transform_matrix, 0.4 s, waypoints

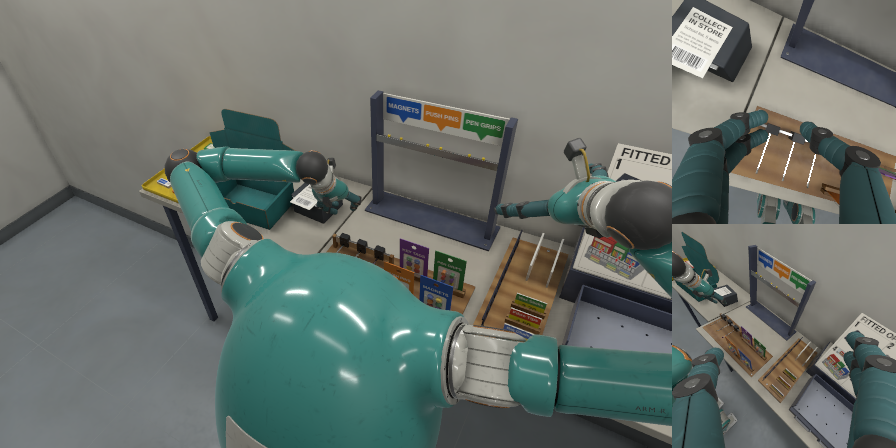R 270 -240 507, 72 44 -54, 64 -73 24, 126, tips 0 -75 146, 12 74 147, -12 74 147. L 442 248 167, 49 0 -87, 27 -95 15, 33, tips 0 26 146, 12 -25 147, -12 -25 147. Base. Camera -371 -276 983, 61 42 -67, 51 -86 -7
right matrix: 0.288 0.637 0.715 0.270 0.519 -0.731 0.442 -0.240 0.805 0.244 -0.541 0.507; gripper: 0.126; thumb: 0.000 -0.075 0.146; index: 0.012 0.074 0.147; middle: -0.012 0.074 0.147
left matrix: 0.825 0.274 0.495 0.442 0.314 -0.949 0.002 0.248 0.470 0.154 -0.869 0.167; gripper: 0.033; thumb: 0.000 0.026 0.146; index: 0.012 -0.025 0.147; middle: -0.012 -0.025 0.147
base: 0.000 0.000 0.000

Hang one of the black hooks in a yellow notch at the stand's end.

right matrix: 0.287 0.637 0.715 0.270 0.519 -0.731 0.442 -0.240 0.805 0.244 -0.541 0.507
left matrix: 0.827 0.266 0.495 0.432 0.307 -0.952 -0.003 0.248 0.470 0.154 -0.869 0.063; gripper: 0.034
